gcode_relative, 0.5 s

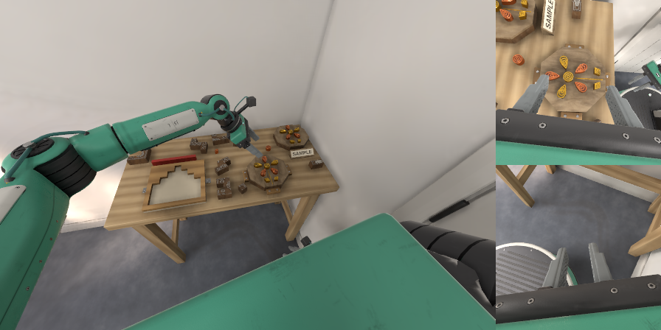R 256 -264 627, 59 27 -76, 43 -90 2, 30. L 558 -235 977, -18 -61 -77, -96 28 0, 80. Base. Head -21 49. Camera 126 -30 1413, 61 -24 -75, -36 -93 0

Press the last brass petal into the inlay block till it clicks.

M2
